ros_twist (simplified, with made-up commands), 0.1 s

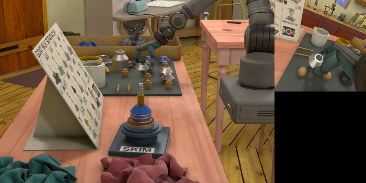R 463 -117 903, 14 38 -91, 94 -35 0, 35, tips 13 6 104, 13 72 105, 5 37 61. Base. Camera 466 1541 1343, 1 -95 -31, -100 -1 0

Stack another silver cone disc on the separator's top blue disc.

twist: {linear: {x: 0.067, y: 0.232, z: 0.065}, angular: {x: -0.02, y: 0.01, z: 0.25}}
gripper: {position: 0.034}
thumb: {thumb_x: 0.000, thumb_y: 0.000, thumb_z: 0.000}
index: {index_x: 0.000, index_y: 0.000, index_z: 0.000}
middle: {middle_x: 0.000, middle_y: 0.000, middle_z: 0.000}
cmd_vel: {linear: {x: 0.000, y: 0.000}, angular: {z: 0.00}}
